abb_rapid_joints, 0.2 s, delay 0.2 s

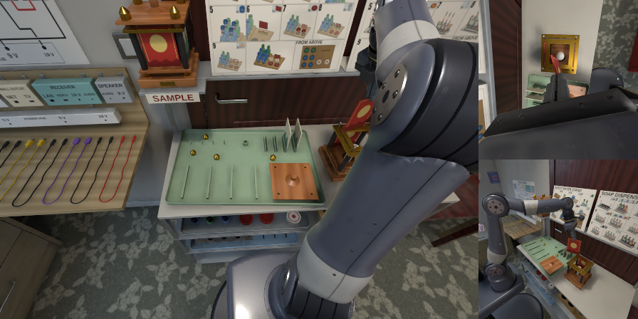R joints 24 21 67 -14 78 47, 490 -247 353, 12 -32 -94, -93 -36 0, 2. Torso joints 492. Base. Camera 16 149 691, 62 -3 -78, -6 -100 0
MoveAbsJ [23.7,20.8,66.6,-14.3,78.5,46.5], vmax, fine, tool0;
g_MoveTo 1.9;
Set_torso [491.8];
Set_base [0.0,0.0,0.0];

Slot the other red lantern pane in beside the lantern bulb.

MoveAbsJ [30.5,23.6,67.5,-17.0,77.4,57.0], vmax, fine, tool0;
g_MoveTo 0.0;
Set_base [-0.1,-0.1,0.0];
